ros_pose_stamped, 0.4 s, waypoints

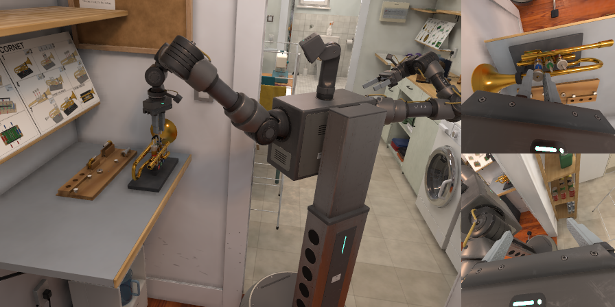R 196 -428 301, 32 81 -49, 87 -46 -18, 110. L 343 542 187, 0 0 -100, -48 87 0, 21. Base. Camera -888 944 699, 78 -46 -43, -49 -87 5
right_pose: {position: {x: 0.1962, y: -0.4282, z: 0.3014}, orientation: {x: -0.762, y: -0.405, z: -0.385, w: 0.326}}
right_gripper: {position: 0.1100}
left_pose: {position: {x: 0.3435, y: 0.5420, z: 0.1868}, orientation: {x: -0.250, y: 0.968, z: -0.001, w: 0.002}}
left_gripper: {position: 0.0214}
base: {forward: 0.0000, left: 0.0000, turn_left: 0.000}

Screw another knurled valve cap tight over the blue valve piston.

right_pose: {position: {x: 0.1963, y: -0.4281, z: 0.3014}, orientation: {x: -0.762, y: -0.405, z: -0.385, w: 0.326}}
left_pose: {position: {x: 0.3413, y: 0.5419, z: 0.1687}, orientation: {x: -0.250, y: 0.968, z: -0.001, w: 0.002}}
left_gripper: {position: 0.0000}
